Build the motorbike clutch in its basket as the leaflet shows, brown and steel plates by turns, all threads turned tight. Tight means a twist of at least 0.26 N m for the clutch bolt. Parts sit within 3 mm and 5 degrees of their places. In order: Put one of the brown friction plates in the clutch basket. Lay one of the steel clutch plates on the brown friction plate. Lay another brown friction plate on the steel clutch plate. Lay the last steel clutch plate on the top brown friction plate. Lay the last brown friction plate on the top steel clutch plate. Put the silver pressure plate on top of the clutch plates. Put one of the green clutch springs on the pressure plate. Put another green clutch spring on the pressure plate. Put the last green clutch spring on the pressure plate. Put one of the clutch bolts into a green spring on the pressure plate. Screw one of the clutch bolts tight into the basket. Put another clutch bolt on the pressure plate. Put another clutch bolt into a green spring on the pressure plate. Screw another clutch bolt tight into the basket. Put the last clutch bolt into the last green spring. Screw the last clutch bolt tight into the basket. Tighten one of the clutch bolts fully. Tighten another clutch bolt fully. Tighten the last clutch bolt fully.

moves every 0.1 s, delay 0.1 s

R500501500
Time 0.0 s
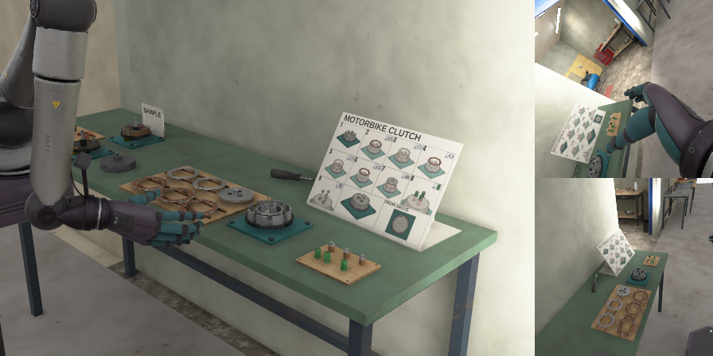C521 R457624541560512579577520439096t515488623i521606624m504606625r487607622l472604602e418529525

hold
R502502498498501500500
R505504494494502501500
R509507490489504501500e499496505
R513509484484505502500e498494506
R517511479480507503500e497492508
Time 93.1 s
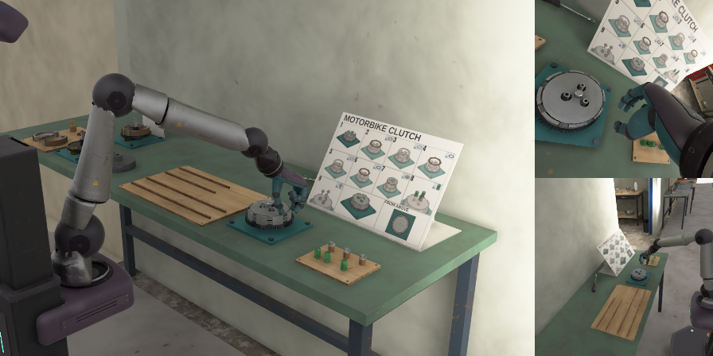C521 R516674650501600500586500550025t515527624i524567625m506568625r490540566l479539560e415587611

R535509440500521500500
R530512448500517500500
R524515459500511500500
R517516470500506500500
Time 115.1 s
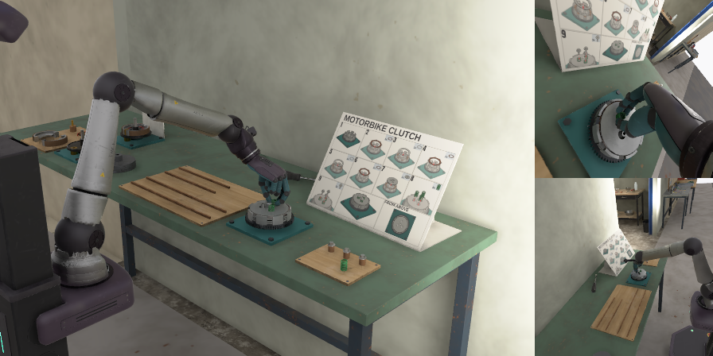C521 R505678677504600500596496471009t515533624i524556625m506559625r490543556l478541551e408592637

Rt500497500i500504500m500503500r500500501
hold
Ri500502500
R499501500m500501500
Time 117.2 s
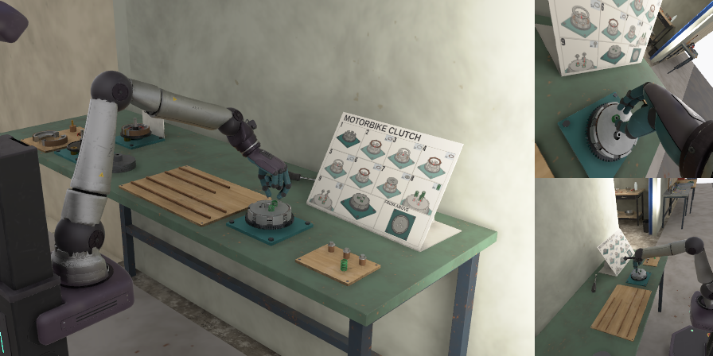C521 R505673677504600500596496472018t515531624i524563625m506563625r490541566l478539559e408591635

R518502467500480501500
R526503455500472501500
R530503448500467501500
R531503447500466500500
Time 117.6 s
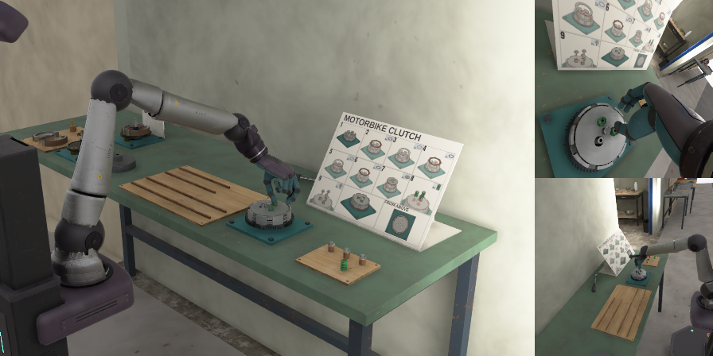C521 R511674668502600500600498494025t515527624i524567625m506567625r490541566l478539559e409589629

R531502449499467500500
R530501449499468499500
R530501449499468500500
R532502446500466500500
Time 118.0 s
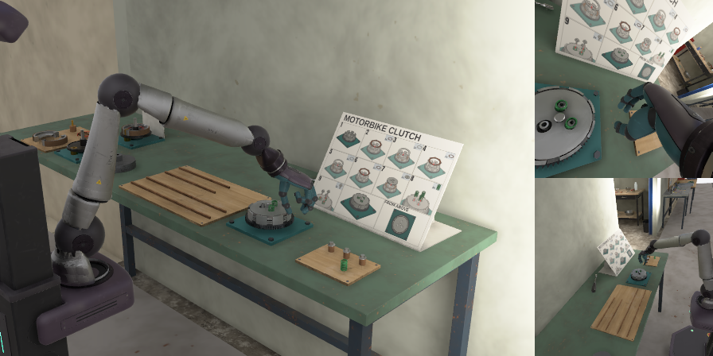C521 R521674652501600500595498530025t515527624i524567625m506567625r490541566l478539559e417588616

R535503442500463500500
R537502438500461500500
R537502436500460500500
R536503437500461500500
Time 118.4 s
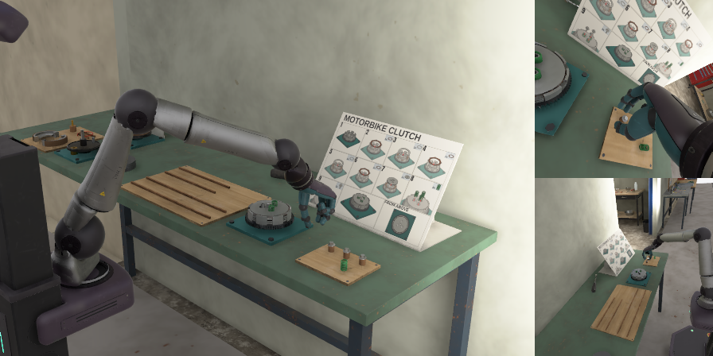C521 R532675634500600500576500565025t515527624i524567625m506567625r490541566l478539559e430593599

R534506440500464500500
R529511448500473500500
R523516458500482500500
R516517471
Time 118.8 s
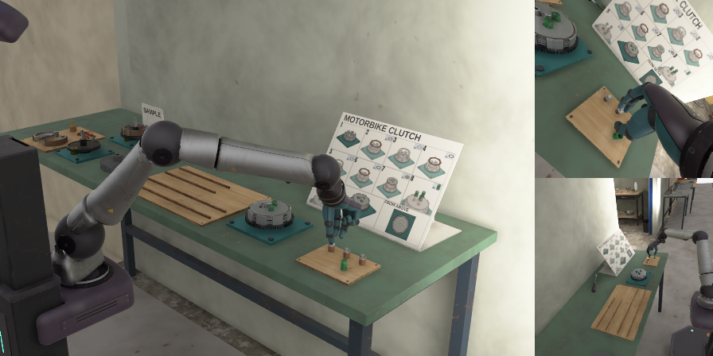C521 R543677615500600500547500588025t515527624i524567625m506567625r490541566l478539559e446607584

R510515481500496500500
R505510490
R502505495
hold
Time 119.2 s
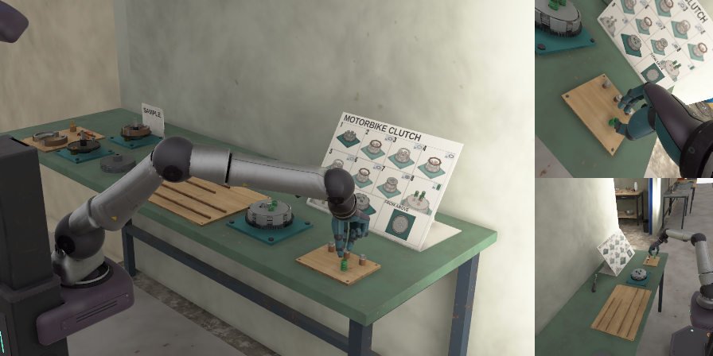C521 R547681609500600500542500591025t515527624i524567625m506567625r490541566l478539559e452614580

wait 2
R500504498
R500508495
R500514493
R500517493
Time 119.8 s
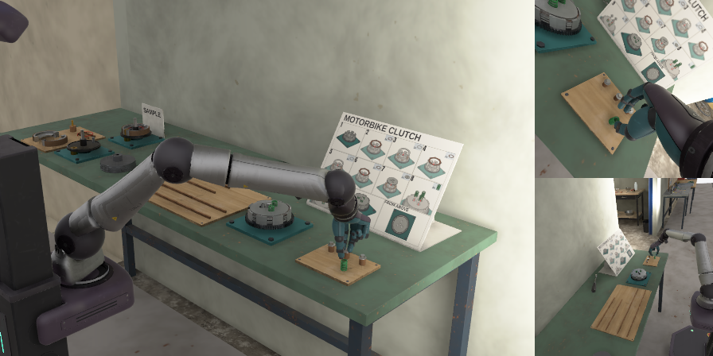C521 R547682608500600500542500591025t515527624i524567625m506567625r490541566l478539559e452615580

R500516496
R500513498
R499508500
R499504500
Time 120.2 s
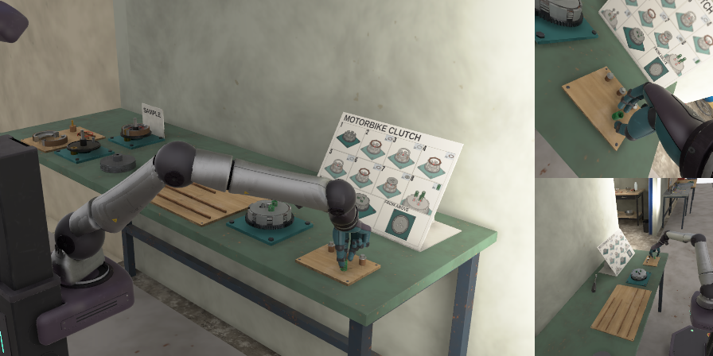C521 R547687607500600500542500591025t515527624i524567625m506567625r490541566l478539559e453616579

hold
Rt500504500i500495500m500496500
hold
Rt500504500i500495500m500495500
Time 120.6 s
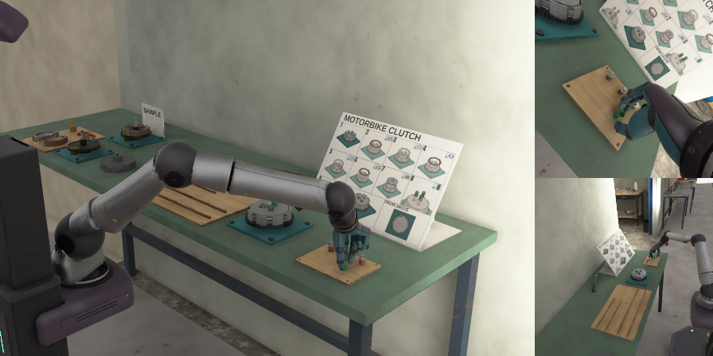C521 R547688607500600500542500591024t515527624i524566625m506566625r490541566l478539559e453617579

Rt500503500i500495500m500495500
Rt500503500i500495500m500495500
Rt500503500i500495500m500495500
Rt500501500i500498500m500495500
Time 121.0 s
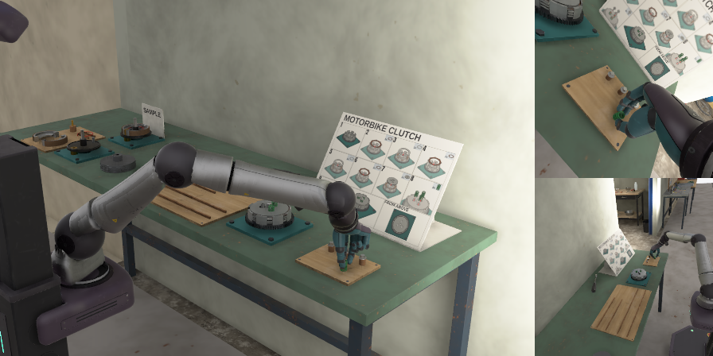C521 R547688607500600500542500591013t515532624i524560626m506560625r490541566l478539559e453617579

Rt500499500i500500499m500495500
Rt500504499i499497499m500499499
Rt501509497i499495498m500499498r500500497l501500498
Rt501507498i499497499m500501499
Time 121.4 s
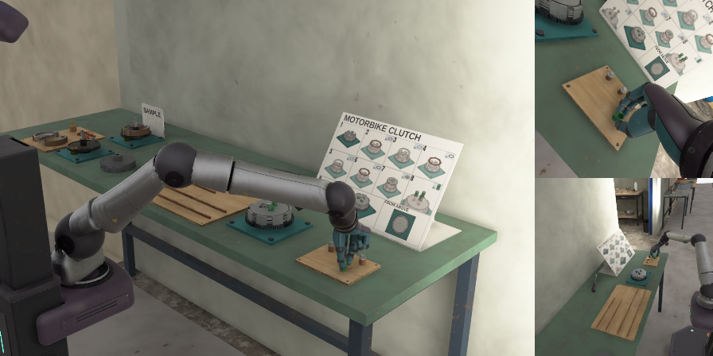C521 R547688607500600500542500591011t515531624i524558625m506556626r490541566l478539559e453617579

Rt501505499r500500497l501500497
Ri499496499m500499500r500500497
Rt501505499l500501498
Rr500500497l500501498
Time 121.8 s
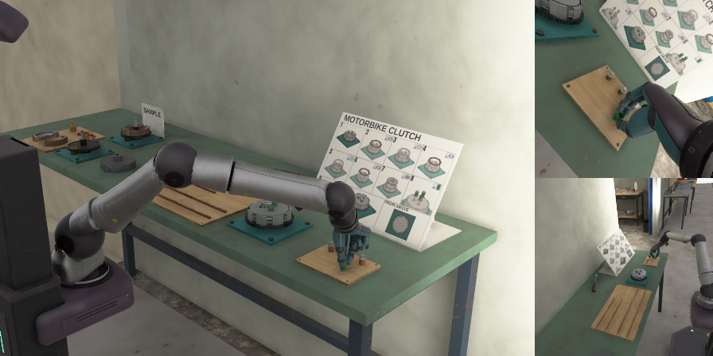C521 R547688607500600500542500591010t515533624i524559625m507557625r490541563l479539556e453617579

Rr500501498
Ri499495499r500501498l500501498
R499500500
R499497500
R499492501
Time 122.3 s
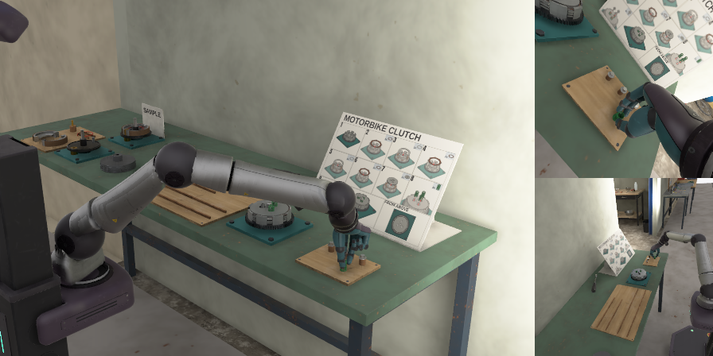C521 R547687607500600500542500591010t515533624i524558626m507557625r490541559l478541553e453617579

R498485502
R496477505
R492470510
R485467519500499500500
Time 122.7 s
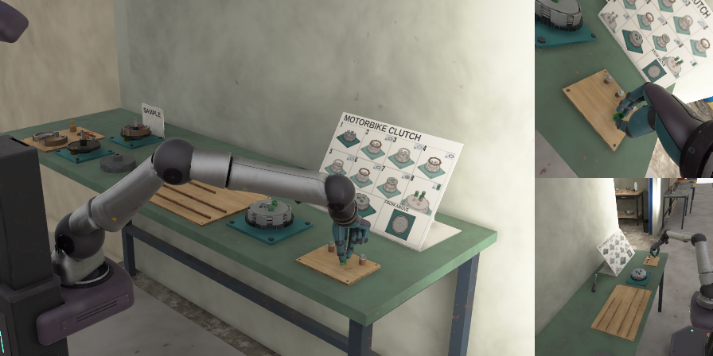C521 R547682607500600500542500591010t515533624i524558626m507557625r490541559l478541553e452615579

R477469530500498500500
R468476542500496500500
R461484551500495500500
R456491558500494500500e471472514
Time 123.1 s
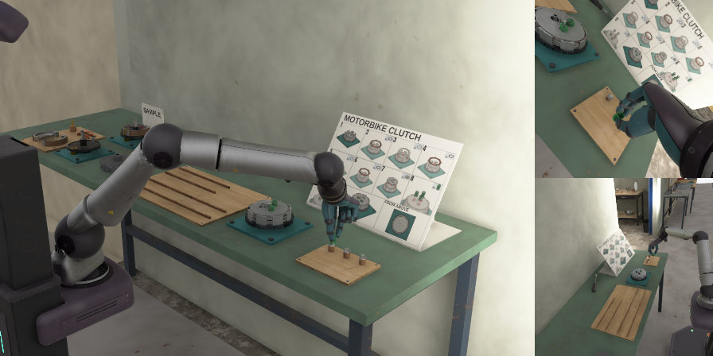C521 R539673617500600500540500592010t515533624i524558626m507557625r490541559l478541553e446608583

R454494561500494500500
R453496562500494500500
R453496562500494500500
R453496562500494500500
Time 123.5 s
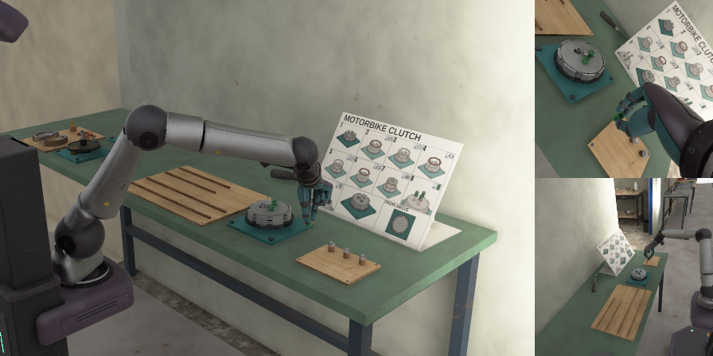C521 R525670637500600500533500594010t515533624i524558626m507557625r490541559l478541553e437599588

R453495562500494500500
R453496562500494500500
R454496560500494500500
R459498555500494500500
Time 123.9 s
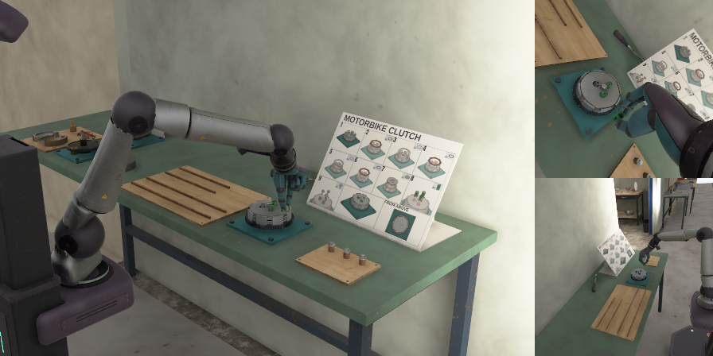C521 R510669657500600500527500596010t515533624i524558626m507557625r490541559l478541553e429593594

R465501546
R474505534501497501500
R482508522
R489509513
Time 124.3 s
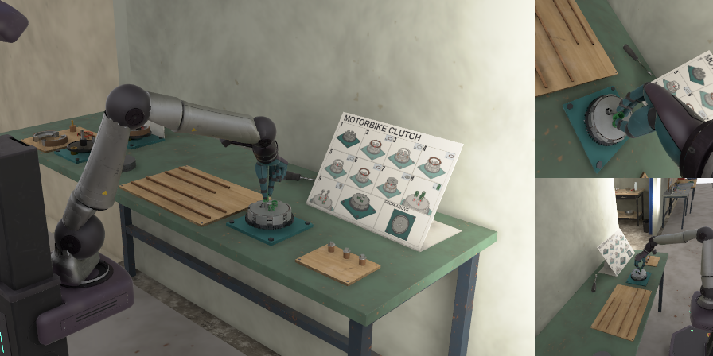C521 R499669671500600500522500597010t515533624i524558626m507557625r490541559l478541553e425591599

R494508507
hold
R499503501
hold
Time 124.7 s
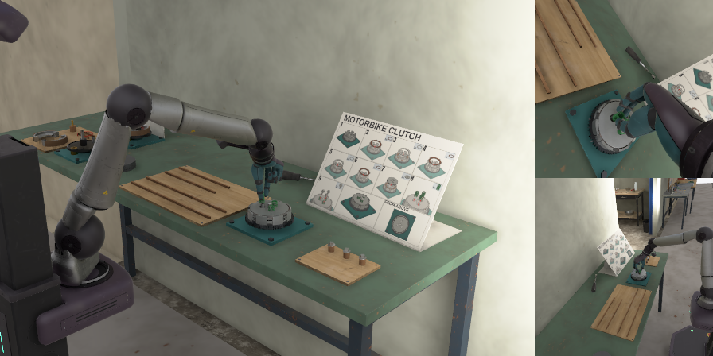C521 R497671674500600500522500598010t515533624i524558626m507557625r490541559l478541553e425591600

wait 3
R501502500501500500500
R501503500503500500500
R502504501504500500500
R502505500504500500500
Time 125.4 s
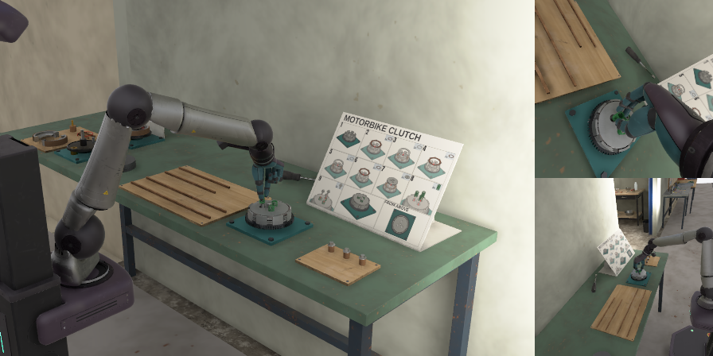C521 R497672674500600501522499598010t515533624i524558626m507557625r490541559l478541553e426591600

R501505500
R500505500
hold
Rt502506499r500501499
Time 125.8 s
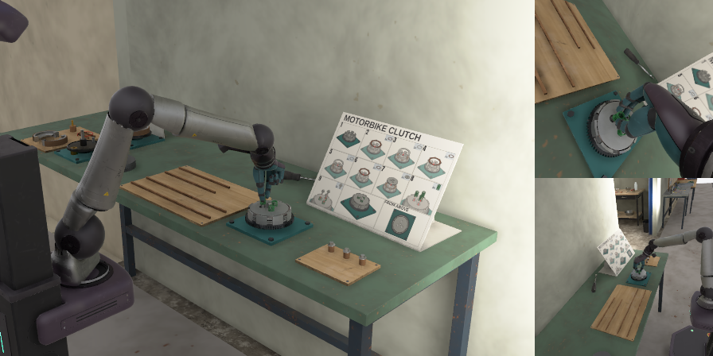C521 R497673675499600505522495597010t515533624i524558626m507557625r490541559l478541553e427591598

Rt502507499i499495498
Ri499494498l500500499
Rr500500499
hold
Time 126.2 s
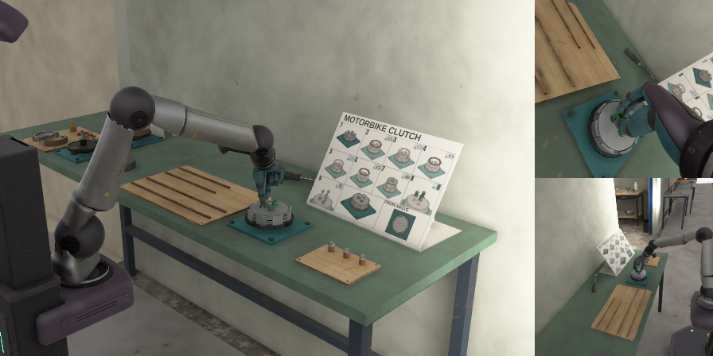C521 R497673675499600505522495597010t515533625i524558626m507557625r490542558l478541553e427592598

R500502499
R500504499
R500507499
R499508499
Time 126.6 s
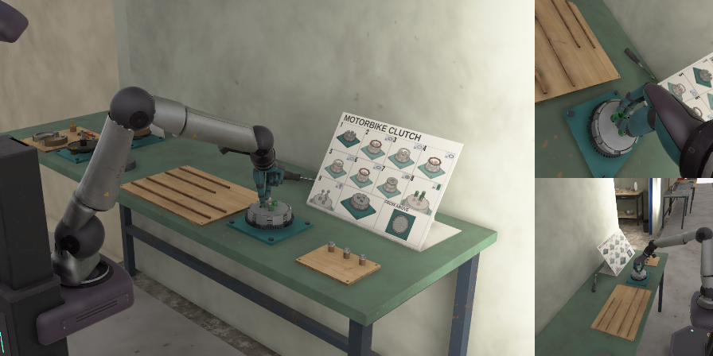C521 R497674675499600505522495597010t515533625i524558626m507557625r490542558l478541552e427592598

R499507500
hold
hold
Rt502508498r499501499l500501499
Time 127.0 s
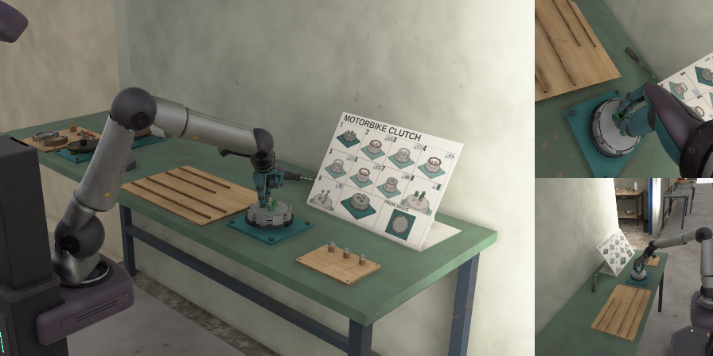C521 R497675675499600505522495597009t515533625i524558626m507557625r490542558l478541552e428592598

hold
Rr500501498
hold
R500501500
R500499500
R500500500
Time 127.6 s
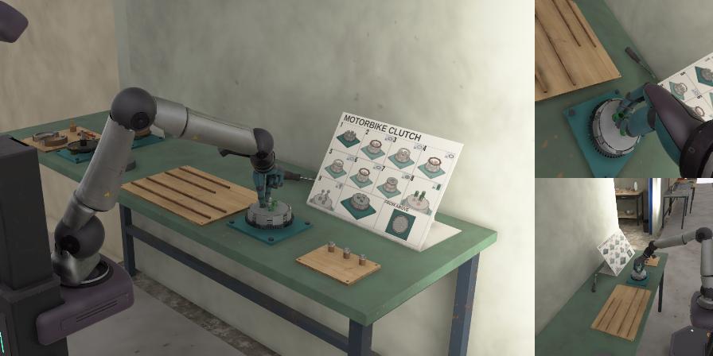C521 R497675675499600505522495597009t515533625i524558626m507557625r490543556l478542551e428592598

R499502500
hold
hold
hold
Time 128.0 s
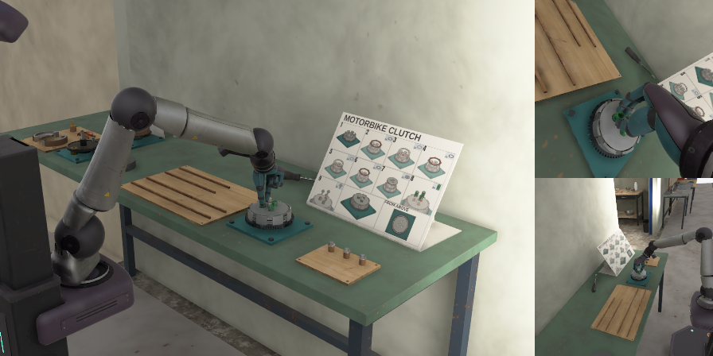C521 R497675675499600505522495597009t515533625i524558626m507557625r490543556l478542551e428592598

R499502499
hold
R500501499
hold
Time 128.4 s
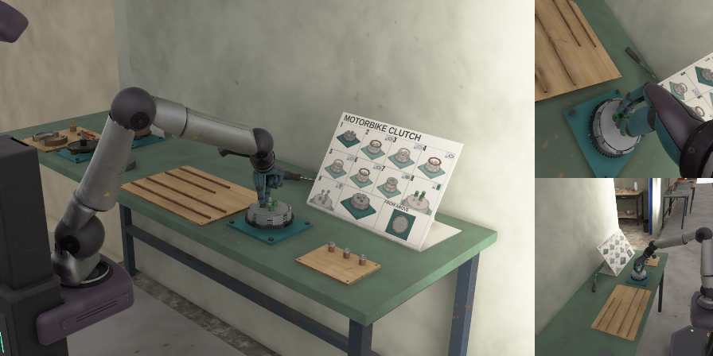C521 R497675674499600505522495597009t515533625i524558626m507557625r490543556l478542551e428592598

hold
hold
R500502500
hold
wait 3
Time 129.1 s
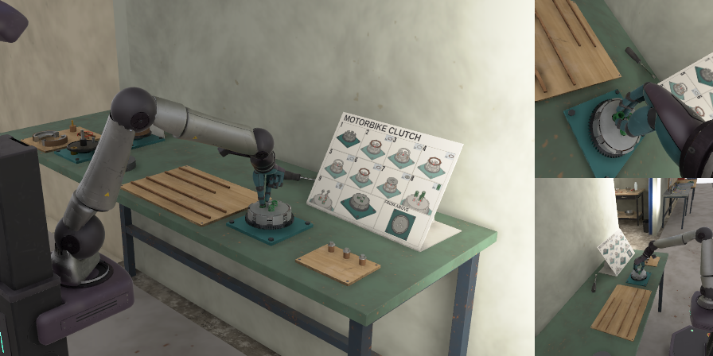C521 R497675675499600505522495597009t515533625i524558626m507557625r490543556l478542551e428592598

hold
R500501500
R499500500
hold
R499501501
R499502500
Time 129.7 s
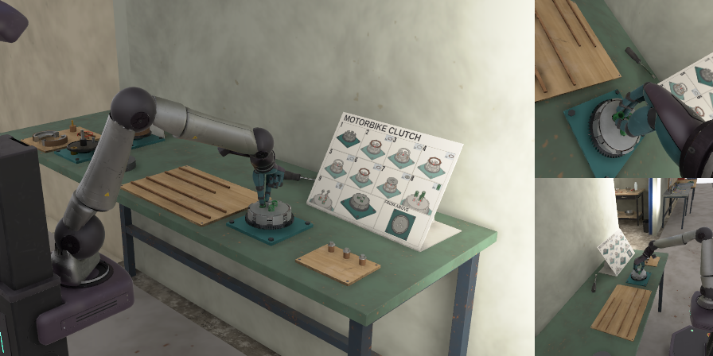C521 R497675675499600505522495597009t515533625i524558626m507557625r490543556l478542551e428592598

hold
R499502498
hold
R500501498
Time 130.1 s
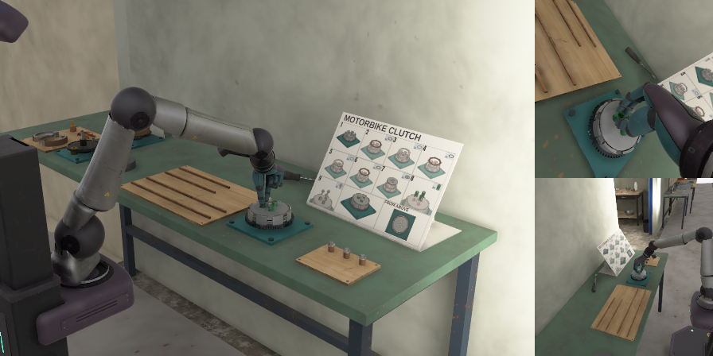C521 R497675674499600505522495597009t515533625i524558626m507557625r490543556l478542551e428592598

R501501499
R502501500
hold
R501502501
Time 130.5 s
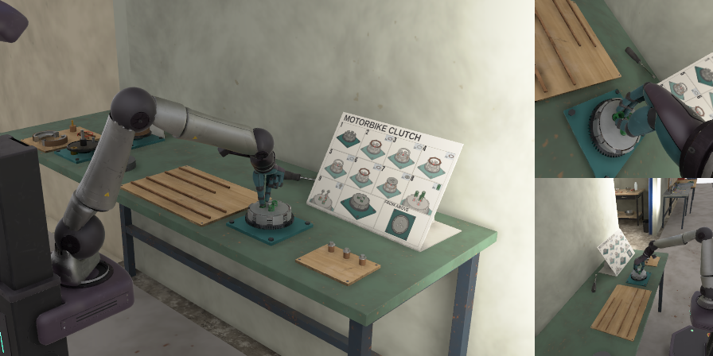C521 R497675674499600505522495597009t515533625i524558626m507557625r490543556l478542551e428592598

R500502501
R499502501
R498502501
R498502500
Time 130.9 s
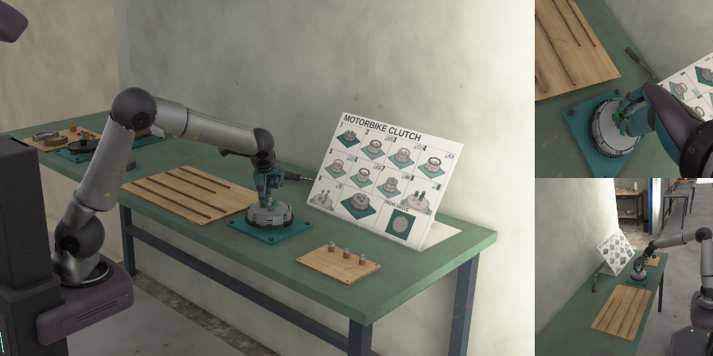C521 R497675675499600505522495597009t515533625i524558626m507557625r490543556l478542551e428592598

R499502499
hold
hold
R500502500
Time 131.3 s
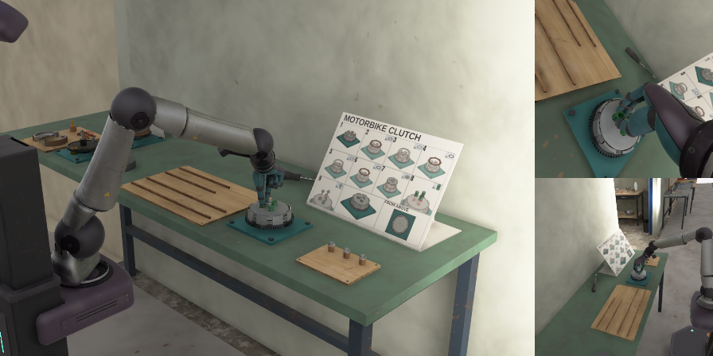C521 R497675674499600505522495597009t515533625i524558626m507557625r490543556l478542551e428592598

hold
hold
R500500500
R500498500
R500493500
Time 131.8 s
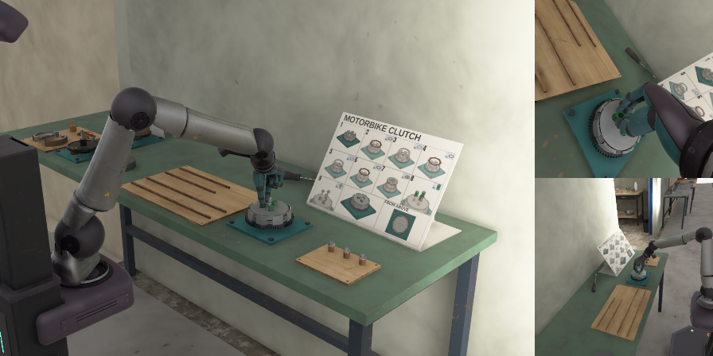C521 R497675675499600505522495597009t515533625i524558626m507557625r490543556l478542551e428592598

R499489499
R501486497
R504486493500502500500
R513490482500504501500
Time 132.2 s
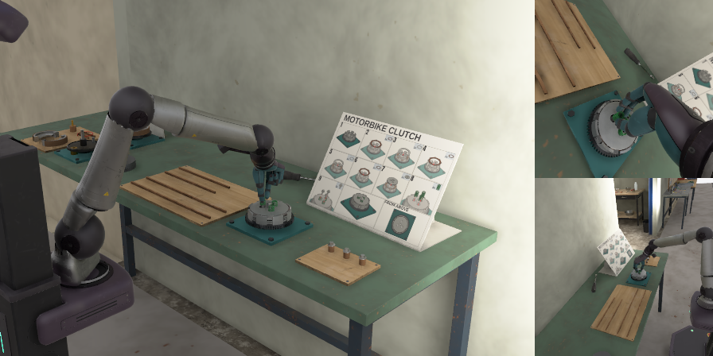C521 R497672674499600505522495597009t515533625i524558626m507557625r490543556l478542551e426591598

R521494470499508501500
R531500457499511500500
R537503448499513500500
R540505443499513500500
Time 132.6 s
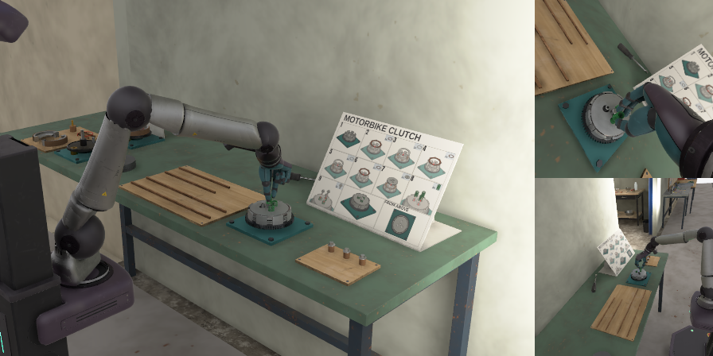C521 R503670667499600504529496596009t515533625i524558626m507557625r490543556l478542551e426591597

R542506441499514500500
R542506441499514500500
R542506441498515500500
R542506440498515500500
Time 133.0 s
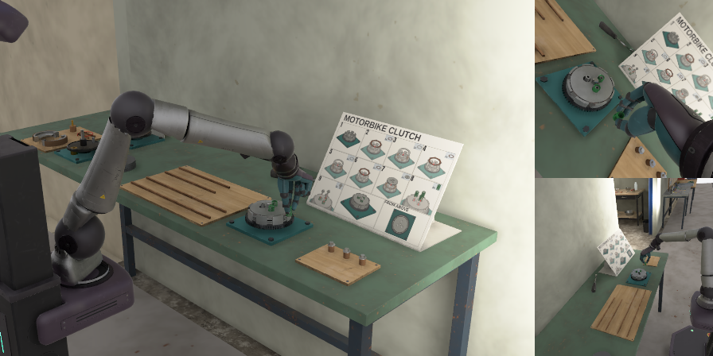C521 R517671648500600503543497590009t515533625i524558626m507557625r490543556l478542551e429593593

R542505441498514500500
R542506440499514500500
R541506441499514500500
R539508444499514499500
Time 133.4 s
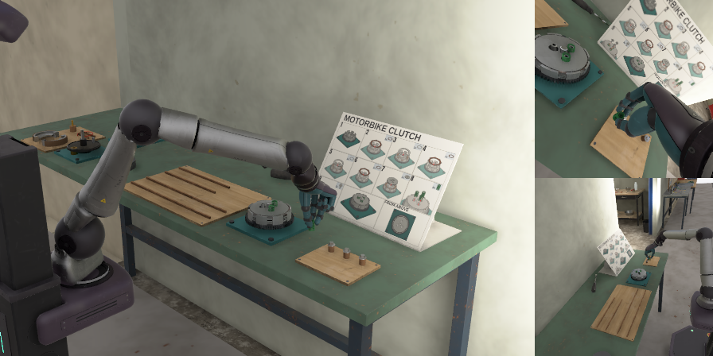C521 R531673629500600502557499582009t515533625i524558626m507557625r490543556l478542551e435597589

R536510448498513499500
R530517458498510499500
R522524469499506500500
R514529481
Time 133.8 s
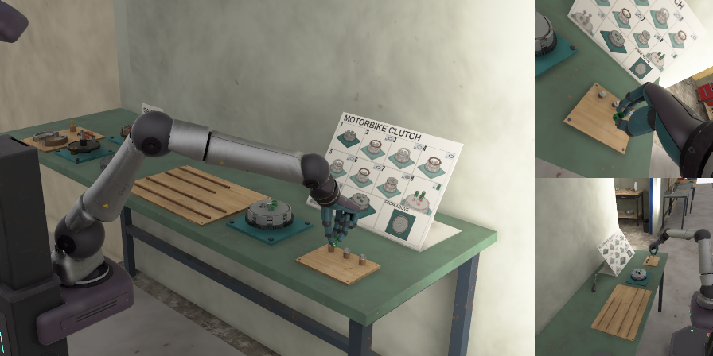C521 R543676612500600500568500573009t515533625i524558626m507557625r490543556l478542551e441603586

R507530488
R503524494
R501519497
R500512499
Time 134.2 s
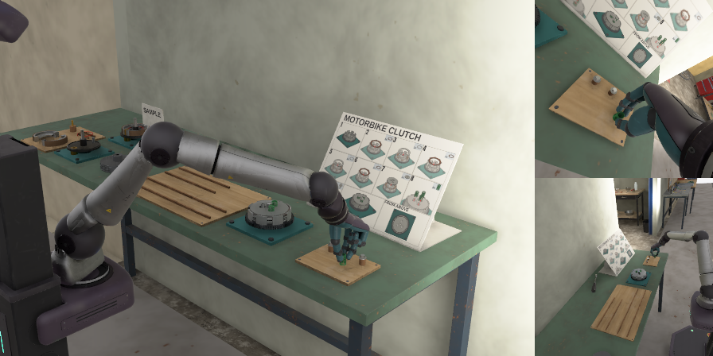C521 R547685607500600500570500571009t515533625i524558626m507557625r490543556l478542551e446607583

R500508500
hold
R499502500
hold
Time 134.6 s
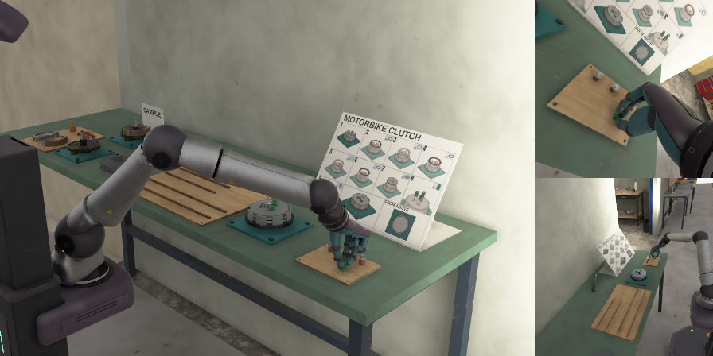C521 R547688606500600500570500571009t515533625i524558626m507557625r490543556l478542551e447608582

hold
Rt501504499i499497499
Rt501500500i500499500
Rt500498500i500502500m500502500
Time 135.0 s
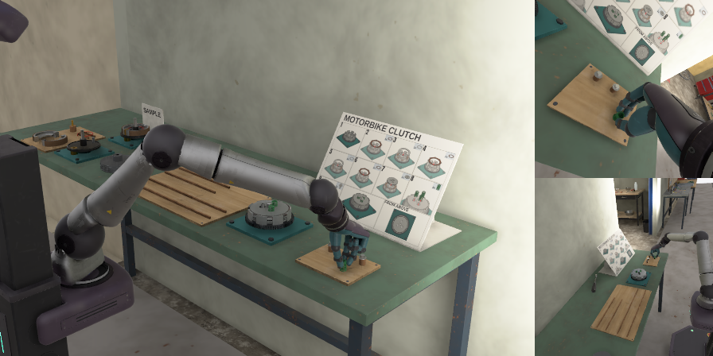C521 R547688606500600500570500571009t515533625i524558626m507557625r490543556l478542551e447608582

Rt500496500i500504500m500505500
Rt500492500i500511500m500511500r500499502l500499501
Ri500509499r500497503l501498505
Rt500497500i500505500r500499505l500499503
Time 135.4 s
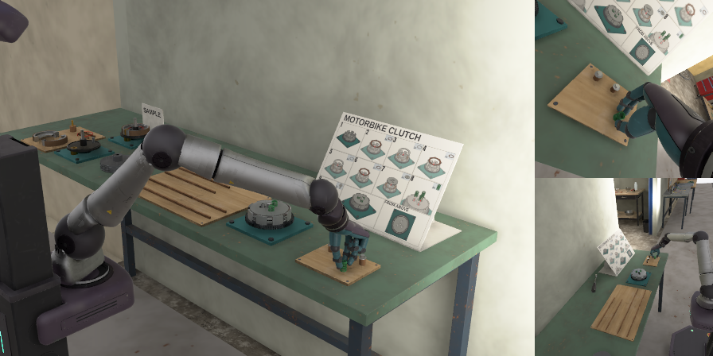C521 R547688606500600500570500571019t515529625i524563626m507562625r490543556l478542551e447608582

Rr500499503l501499505
R500499500i500499500r500500502l501499504
R500496500t500501500r500501504
R500491500r500500504l500499502
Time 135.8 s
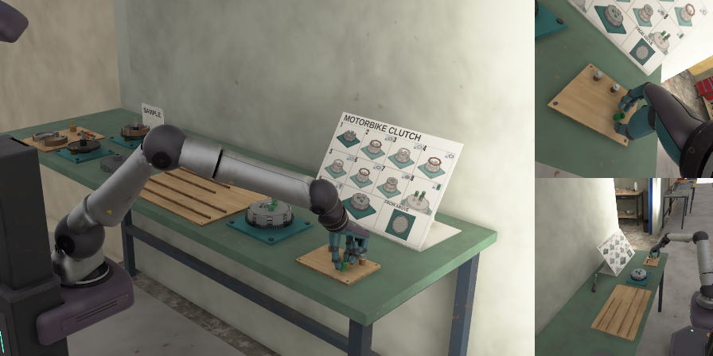C521 R547688606500600500570500571027t515525625i524568626m507568625r490541561l479540557e447608582

R499485500l500500502
R499483500l500500501
R499484500r500499501
R499489500r500499501
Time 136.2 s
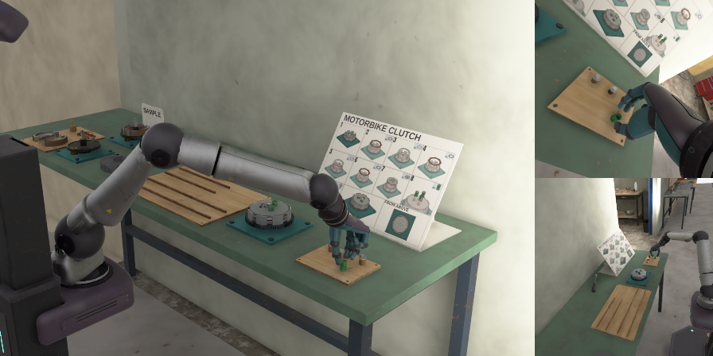C521 R547684607500600500570500571026t515526625i524567625m507568625r490541565l478539560e446607583

hold
hold
hold
hold
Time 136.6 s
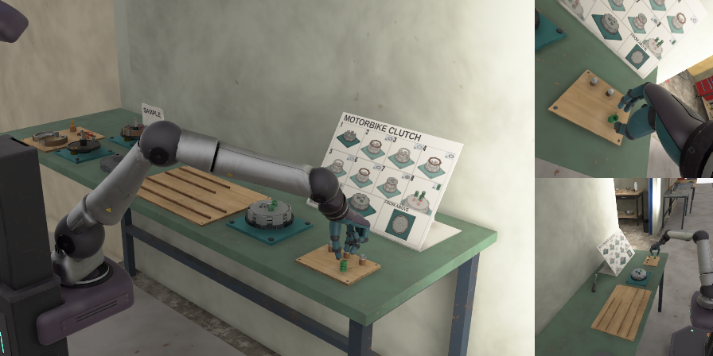C521 R547681607500600500570500571026t515526625i524567625m507568625r490540566l479539560e445606583

hold
R500501500500496500500
R500501500500491500500
R500501500500482500500
R500501500500475500500
R500501499500475500500
